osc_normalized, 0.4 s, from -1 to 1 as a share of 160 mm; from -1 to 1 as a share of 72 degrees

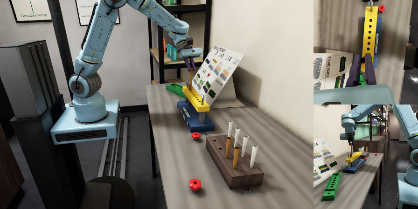R 544 -65 222, 15 -55 -82, -97 -25 -1, 11. Base. Camera 295 -897 428, 10 91 -40, 99 -12 -4

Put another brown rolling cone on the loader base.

[0.001, -0.002, -0.274, 0.000, 0.000, 0.000, 0.76, 0.000, 0.000, 0.000]
